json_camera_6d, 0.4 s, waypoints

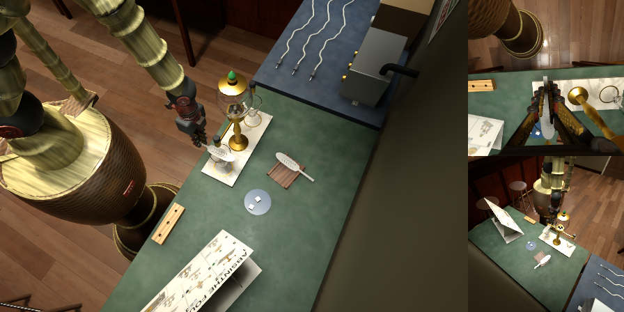R -125 -52 994, 6 45 89, 50 -79 36, 7. Base. Camera 1862, -6 -44 -89
{"arm": {"position": [-0.125, -0.052, 0.994], "rotation": [-0.866, -0.419, 0.273, 0.496, -0.789, 0.362], "gripper": 0.007}, "base": [0.000, 0.000, 0.000]}

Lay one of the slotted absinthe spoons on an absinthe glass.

{"arm": {"position": [-0.125, -0.052, 0.994], "rotation": [-0.866, -0.421, 0.270, 0.496, -0.789, 0.363], "gripper": 0.022}, "base": [0.000, 0.000, 0.000]}
